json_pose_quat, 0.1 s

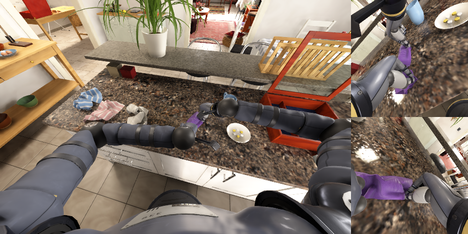R 505 -196 26, 1 0 -100, 97 23 1, 0, tips 14 40 126, 17 51 126, 6 45 63, -10 43 56, -21 41 51. L 389 -107 26, 1 -1 -100, -92 40 -2, 0, tips 15 -39 124, 17 -52 126, 7 -45 63, -10 -43 56, -22 -42 51. Base. Head -6 52. Camera 125 -8 545, 62 -6 -78, -10 -100 0
{"right": {"position": [0.505, -0.196, 0.026], "rotation": [0.005, 0.620, 0.784, 0.002], "gripper": 0.000, "thumb": [0.014, 0.040, 0.126], "index": [0.017, 0.051, 0.126], "middle": [0.006, 0.045, 0.063], "ring": [-0.010, 0.043, 0.056], "little": [-0.021, 0.041, 0.051]}, "left": {"position": [0.389, -0.107, 0.026], "rotation": [0.002, -0.547, 0.837, -0.008], "gripper": 0.000, "thumb": [0.015, -0.039, 0.124], "index": [0.017, -0.052, 0.126], "middle": [0.007, -0.045, 0.063], "ring": [-0.010, -0.043, 0.056], "little": [-0.022, -0.042, 0.051]}, "base": [0.000, 0.000, 0.000], "head": [-0.099, 0.902]}

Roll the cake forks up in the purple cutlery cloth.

{"right": {"position": [0.509, -0.195, 0.033], "thumb": [0.018, 0.075, 0.110], "index": [0.023, 0.020, 0.108], "little": [-0.021, 0.042, 0.051]}, "left": {"position": [0.388, -0.106, 0.033], "gripper": 0.001, "thumb": [0.019, -0.067, 0.111], "index": [0.022, -0.023, 0.111], "middle": [0.006, -0.045, 0.063]}}
